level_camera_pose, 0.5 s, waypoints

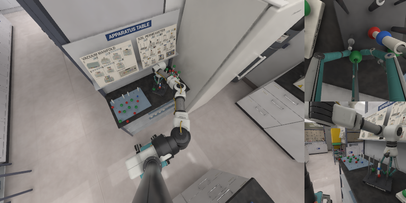R 69 1063 791, -8 100 4, -91 -5 -41, 28, tips 0 -19 199, 18 11 199, -19 11 199. Base. Camera 1110, 0 90 44, 100 0 0
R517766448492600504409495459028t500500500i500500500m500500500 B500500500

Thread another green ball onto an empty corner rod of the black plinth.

R517768448492600505409495459013t500508498i490495497m511492495
